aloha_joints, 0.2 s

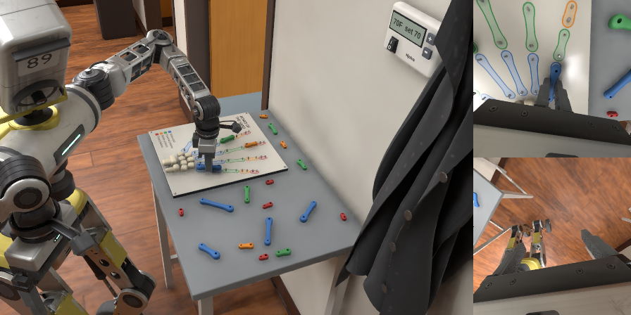R joints 5 112 28 127 -51 100 -135, 265 -305 295, 0 0 -100, 0 -100 0, 110. L joints 95 82 -112 126 -99 76 57, 321 330 31, 0 0 -100, 20 -98 0, 11. Torso joints 412. Base. Camera 644 -665 910, -18 76 -63, 97 24 1
[1.655, 1.430, -1.951, 2.198, -1.735, 1.325, 0.990, 0.10, 0.096, 1.962, 0.486, 2.218, -0.898, 1.752, -2.349, 1.00, 0.412, 0.000, 0.000, 0.000]

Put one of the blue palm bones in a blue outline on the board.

[1.644, 1.426, -1.957, 2.194, -1.746, 1.311, 0.993, 0.00, 0.096, 1.962, 0.486, 2.218, -0.898, 1.752, -2.349, 1.00, 0.412, 0.000, 0.000, 0.000]
